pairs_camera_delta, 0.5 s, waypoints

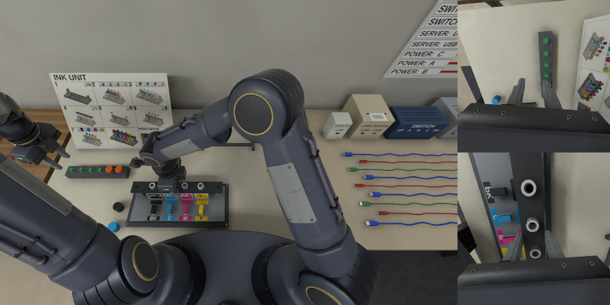R -173 113 704, 0 54 84, 0 -84 54, 39. L -526 26 660, 0 54 84, 17 -83 53, 32. Base. Head 0 57. Camera 1544, 0 -54 -84

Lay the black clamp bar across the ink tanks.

R: position x=+0 y=+2 z=+2 rotation rx=+0.2 ry=+0.1 rz=+0.4 grip=+13 | L: position x=+0 y=+0 z=+1 | base forward=+0 left=+0 turn_left=+0.0
